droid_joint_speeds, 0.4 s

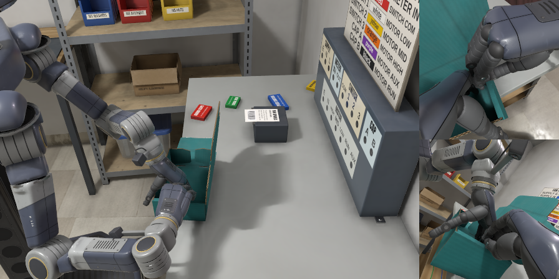R joints 82 28 -46 89 105 -98 -73, 414 -279 879, 32 63 -70, 32 63 71, 0, tips 15 52 121, 23 56 126, 4 51 125, -13 51 121, -28 53 109. L joints -34 53 -37 71 20 -90 58, 386 -252 833, -30 -17 -94, -92 31 24, 96, tips 16 10 124, 20 -102 125, 4 -100 125, -13 -96 122, -27 -96 106. Torso joints 485. Base. Camera 340 -991 1614, 18 77 -61, 96 -26 -4

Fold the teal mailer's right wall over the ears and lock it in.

[0.00, -0.04, -0.01, -0.06, -0.04, -0.01, -0.09, 1.00, 0.002, 0.006, -0.005, 0.001, -0.004, -0.002, 0.000, 0.000, 0.000, 0.002, -0.008, -0.002, 0.000, -0.010, 0.000, 0.00, 0.01, 0.00, -0.02, 0.00, 0.01, 0.00, 0.01, 0.000, 0.000, 0.000, 0.000, 0.000, 0.000, 0.000, 0.000, 0.000, 0.000, 0.000, 0.000, 0.000, 0.000, 0.000, -0.001, 0.000, 0.000, 0.000]
